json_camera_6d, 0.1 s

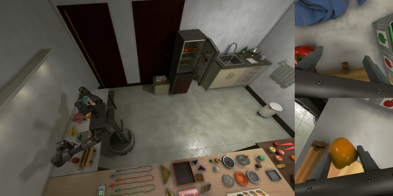R -964 313 1726, 31 75 59, -65 61 -44, 58. L -1034 721 1470, -4 58 81, 37 -74 55, 90. Base. Camera 1702, -3 -61 -79
{"right": {"position": [-0.964, 0.313, 1.726], "rotation": [0.693, 0.248, -0.677, -0.653, 0.614, -0.444], "gripper": 0.058}, "left": {"position": [-1.034, 0.721, 1.470], "rotation": [-0.926, -0.324, 0.191, 0.375, -0.744, 0.553], "gripper": 0.090}, "base": [0.000, 0.000, 0.000]}

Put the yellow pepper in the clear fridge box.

{"right": {"position": [-0.949, 0.346, 1.697], "rotation": [0.783, 0.148, -0.604, -0.519, 0.689, -0.506], "gripper": 0.056}, "left": {"position": [-1.031, 0.741, 1.456], "rotation": [-0.933, -0.311, 0.182, 0.359, -0.749, 0.557], "gripper": 0.090}, "base": [0.000, 0.000, 0.000]}
